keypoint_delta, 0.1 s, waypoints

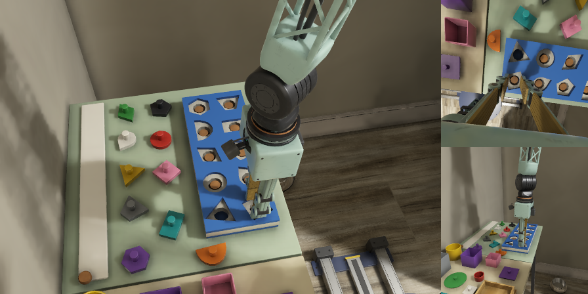R 76 803 485, -5 100 -1, -18 0 98, 34. Camera 1644, 0 79 62, 100 0 0

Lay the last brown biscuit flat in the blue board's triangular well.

R492491496499500501499499501
